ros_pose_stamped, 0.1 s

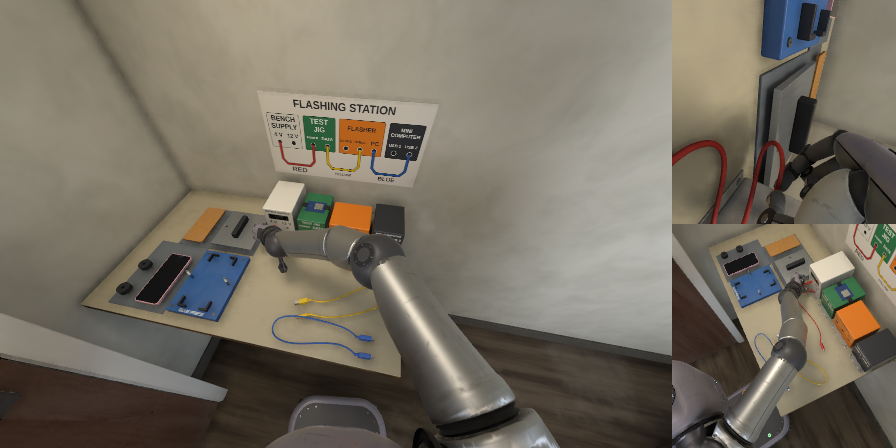R 597 248 43, 76 -10 -65, 13 99 0, 0, tips 16 31 90, 16 46 92, 6 38 53, -8 36 47. Base. Camera 125 5 622, 67 4 -74, 5 -100 0
pose: {position: {x: 0.5968, y: 0.2477, z: 0.0435}, orientation: {x: 0.060, y: 0.905, z: -0.026, w: 0.420}}
gripper: {position: 0.0000}
thumb: {thumb_x: 0.0158, thumb_y: 0.0308, thumb_z: 0.0897}
index: {index_x: 0.0161, index_y: 0.0462, index_z: 0.0921}
middle: {middle_x: 0.0056, middle_y: 0.0380, middle_z: 0.0527}
ring: {ring_x: -0.0084, ring_y: 0.0359, ring_z: 0.0469}
base: {forward: 0.0000, left: 0.0000, turn_left: 0.000}

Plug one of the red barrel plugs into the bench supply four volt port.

pose: {position: {x: 0.5971, y: 0.2450, z: 0.0431}, orientation: {x: 0.064, y: 0.905, z: -0.028, w: 0.421}}
thumb: {thumb_x: 0.0178, thumb_y: 0.0499, thumb_z: 0.0779}
index: {index_x: 0.0205, index_y: 0.0274, index_z: 0.0781}
middle: {middle_x: 0.0056, middle_y: 0.0381, middle_z: 0.0526}
ring: {ring_x: -0.0084, ring_y: 0.0360, ring_z: 0.0469}
base: {forward: 0.0003, left: 0.0000, turn_left: 0.000}
